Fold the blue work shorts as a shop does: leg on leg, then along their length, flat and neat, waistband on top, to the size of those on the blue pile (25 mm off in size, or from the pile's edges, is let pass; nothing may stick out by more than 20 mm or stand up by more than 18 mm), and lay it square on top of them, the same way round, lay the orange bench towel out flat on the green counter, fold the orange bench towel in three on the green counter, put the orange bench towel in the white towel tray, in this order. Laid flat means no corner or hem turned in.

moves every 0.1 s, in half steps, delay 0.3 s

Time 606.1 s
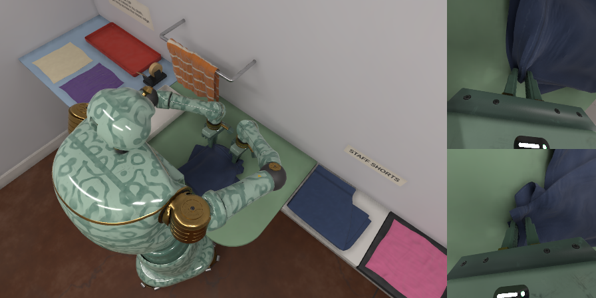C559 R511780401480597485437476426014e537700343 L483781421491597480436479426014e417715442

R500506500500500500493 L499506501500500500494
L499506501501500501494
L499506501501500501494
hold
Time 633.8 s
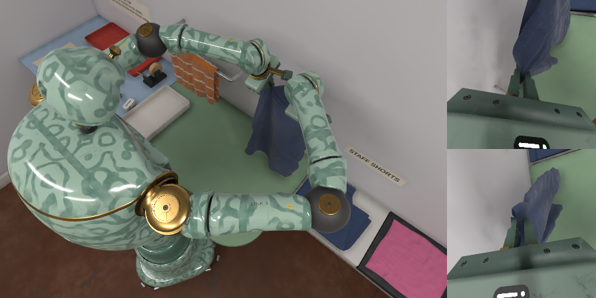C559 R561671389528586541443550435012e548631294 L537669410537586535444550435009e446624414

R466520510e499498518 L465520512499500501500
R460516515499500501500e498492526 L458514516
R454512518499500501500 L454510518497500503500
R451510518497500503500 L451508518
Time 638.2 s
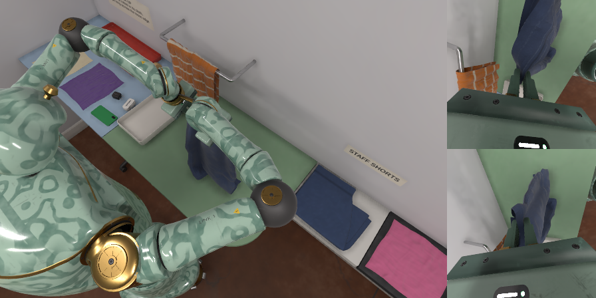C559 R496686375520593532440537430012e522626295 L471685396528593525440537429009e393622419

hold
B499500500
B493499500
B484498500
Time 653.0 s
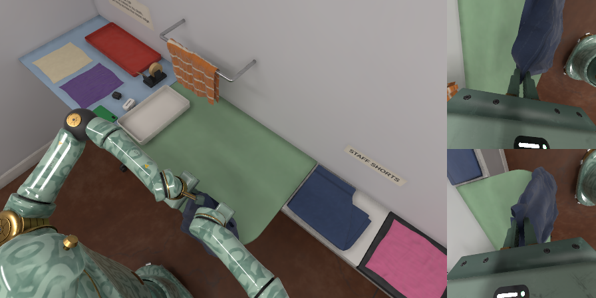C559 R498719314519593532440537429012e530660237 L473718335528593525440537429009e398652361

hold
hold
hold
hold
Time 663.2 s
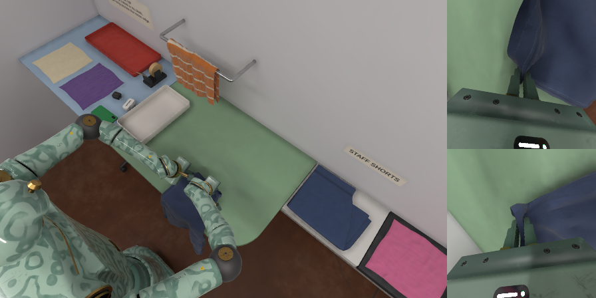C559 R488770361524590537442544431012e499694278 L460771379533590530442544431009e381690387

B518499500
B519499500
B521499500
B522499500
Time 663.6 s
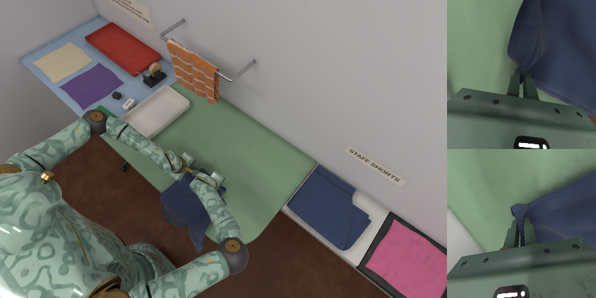C559 R493770366524590537442544431012e504694283 L466771384533590530442544431009e386689392

B523499500
B523498500
B524498500
B525499501
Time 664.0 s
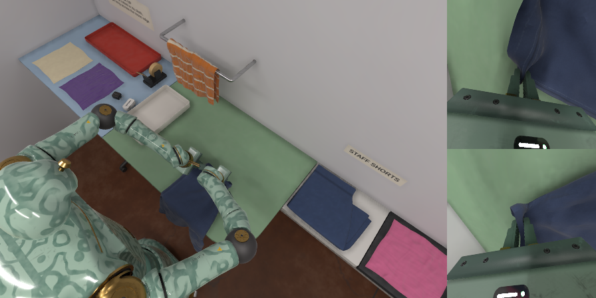C559 R500770373524590537442544431012e511694290 L472771391533590530442544431009e393690399

B525499501
B525498500
B526498500
B526498500
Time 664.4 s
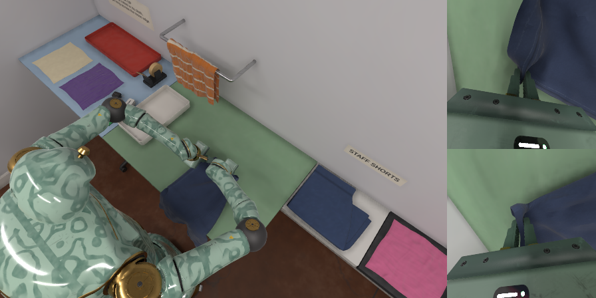C559 R507770381524590537442544431012e519694297 L480771399533590530442544431009e400690407

B525499500
B525499500
B525499500
B524498500
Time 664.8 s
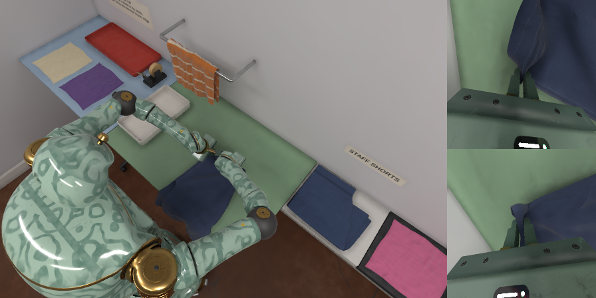C559 R516770389524590537442544431012e526694305 L488771407533590530442544431009e408690415

B523498500
B522499500
B521499500
B520499500
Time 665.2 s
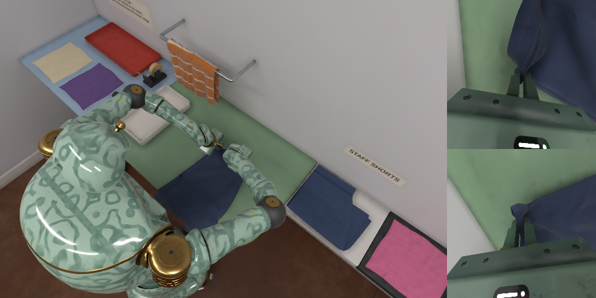C559 R523770397524590537442544431012e534694313 L495771415533590530442544431009e416690422

B519499500
B517499500
B515499500
B514499500
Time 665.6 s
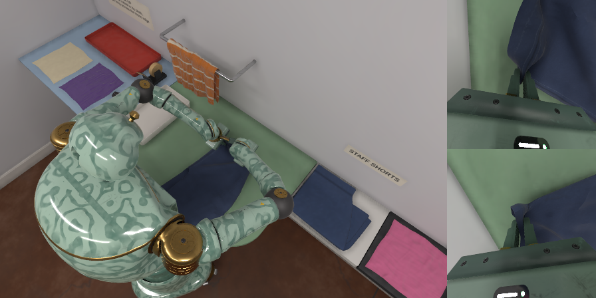C559 R529770403524590537442544431012e540694319 L501771421533590530442544431009e422690429

B513499500
B511499501
B509500501
B507500500
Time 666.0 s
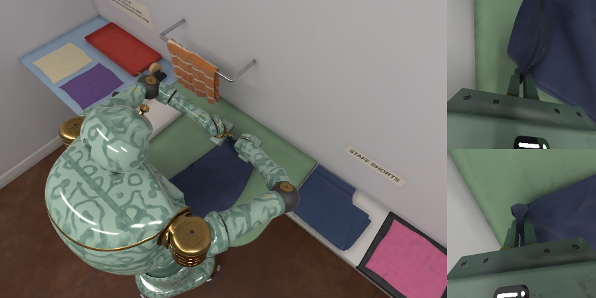C559 R534770408524590537442544431012e545694324 L506771426533590530442544431009e426690433

B505500499
B503500500
hold
hold
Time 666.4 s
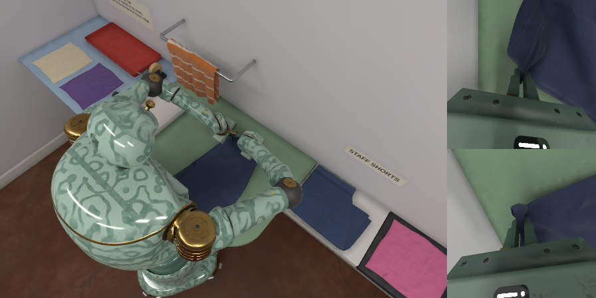C559 R536770410524590537442544431012e547694326 L508771428533590530442544431009e428690436

hold
hold
hold
hold
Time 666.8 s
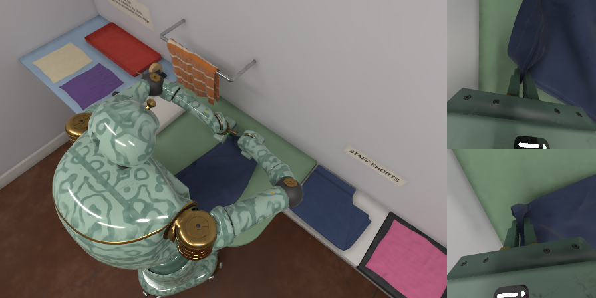C559 R536770410524590537442544431012e547694327 L508771428533590530442544431009e428690436

R499506499e500522494 L499506499e493524502
R499520499e499560486 L500520500e482566505
R500534500e499586483 L499534501e476594505
R501534501e499590483 L499536504e478598504
R501522501e495576485 L500524503e480584498
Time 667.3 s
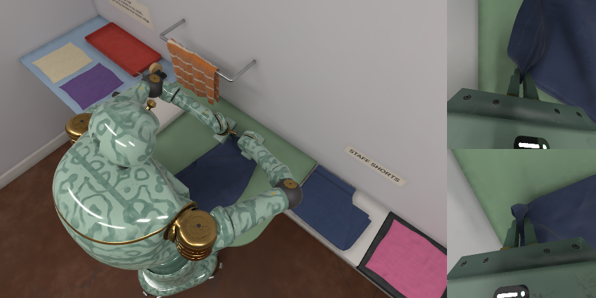C559 R535772410524590537442544431012e547700325 L508773428532590530442544431009e427696436

R500506500e491552486 L499506501e483560492
Re493522493 Le491528492
hold
hold
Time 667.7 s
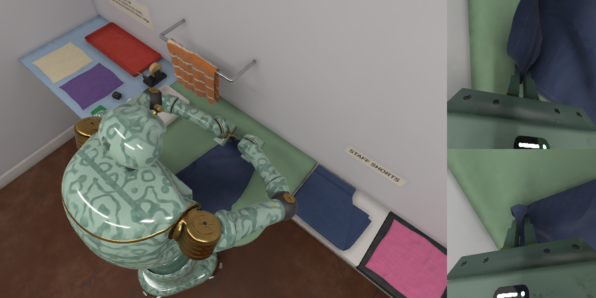C559 R536777410524590537442544431012e546716322 L508778428533590529442544431009e422714436

hold
R500500500499500501500 L500500500499500501500
R499498499496500504500 L500500500496502504500
R500498500493502507500 L502500504493502507500
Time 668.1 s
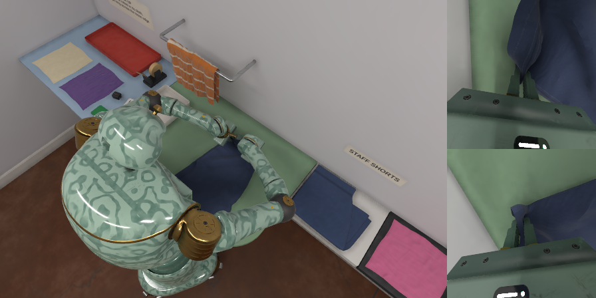C559 R536777410525590537442544431012e545717322 L508778428533590530442544431009e422715435

R500500500489504509500 L503500506492504509500
R497500500488504510500 L503500506491504510500
R499500499486504512500 L503500506488504510500
R499500499485504513500 L503502506486506512500
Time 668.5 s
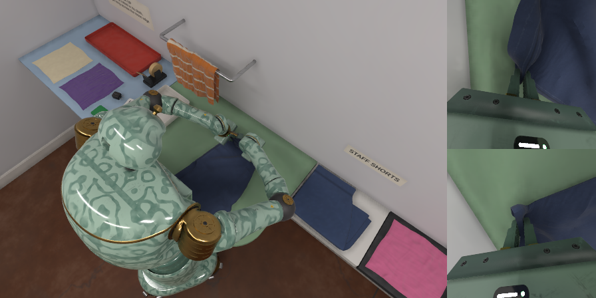C559 R536777410520593532439538430012e545716324 L508778429529592525439538430009e423714435

R500500500485506513500 L503502503486506512500
R500500500486506512500 L503500503488504513500
R500500500486504512500 L502500504489504512500
R500500500486504512500 L501502501489506512500
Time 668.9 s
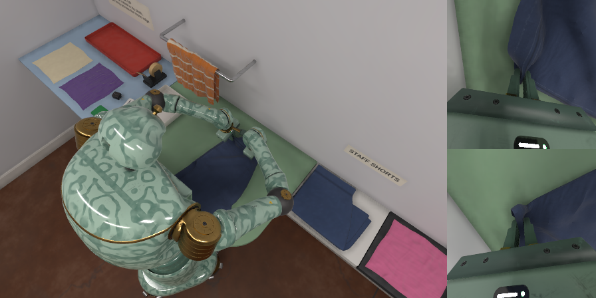C559 R536778410513597523434526429012e544714327 L509778430522596516434527430009e425712435

R500500500485506513500 L501502501489506512500
R500502500485506513500 L501504501489504512500
R500504500486504512500 L500504500491504510500
R500504500488504510500 L500504500492504512500
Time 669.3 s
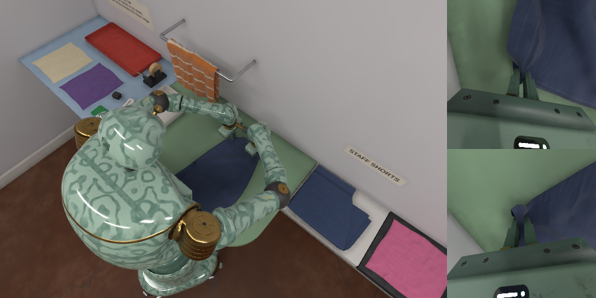C559 R536778410503599510429509430012e541713333 L510779431512599506429513431009e431711432

R500502500489504509500 L499506501493504510500
R500502500493504507500 L500506500493504507500
R499500499496502504500 L499504499496502504500
hold
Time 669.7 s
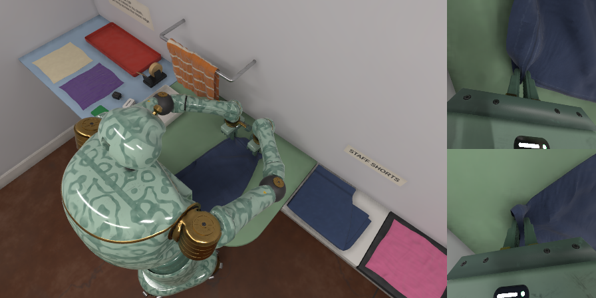C559 R536779410495600500426496432012e538712338 L510779431504600500426503432009e436710429

hold
R500500500
hold
R500500500499500501500
hold
R500500500
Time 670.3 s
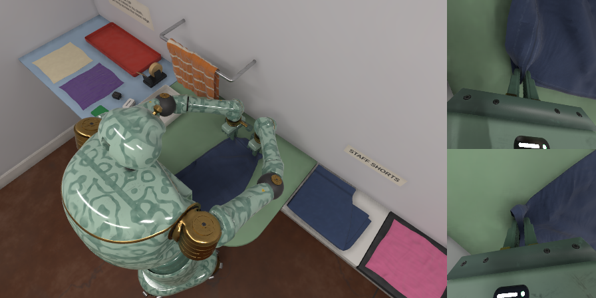C559 R536779410493600499426494433012e537712339 L510779431503600498426501433009e437710428

R500502500
R499504499 L499502499
hold
hold
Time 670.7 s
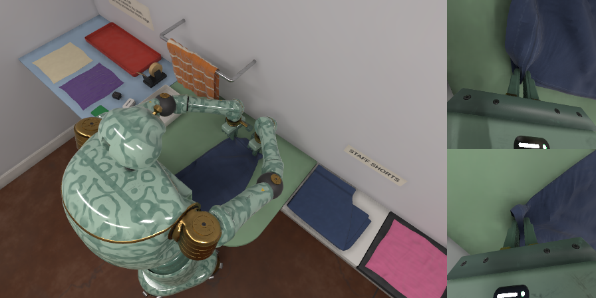C559 R536779410492600498426493433012e536712340 L510779431503600498426501433009e437710428

R500502500
hold
hold
hold
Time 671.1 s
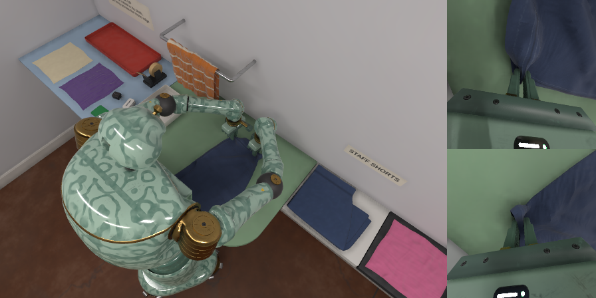C559 R536780410492600498426493433012e536712340 L510779431503600498426501433009e437710428

R504500504500500500539 L504502504500500500540
R512500511 L515502513500500500540
R516500515 L521500519500500500535
R516498515 L519498517
R510498509501500499500 L513498512500500500500
